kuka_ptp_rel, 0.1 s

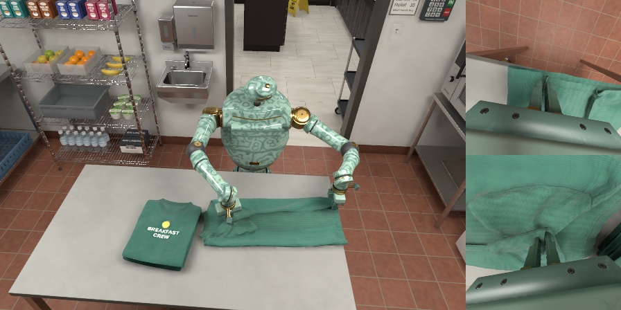R joints 109 16 -105 55 -106 109 -16, 617 -141 46, -17 2 -99, 31 -95 -7, 11. L joints 70 57 -48 94 121 -131 -17, 531 379 26, 0 0 -100, 100 -7 -1, 7. Torso joints 224. Base. Camera 1586 -109 1297, -75 -1 -66, -1 100 0

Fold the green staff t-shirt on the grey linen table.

R: GRIP(28.0)
L: GRIP(28.3)
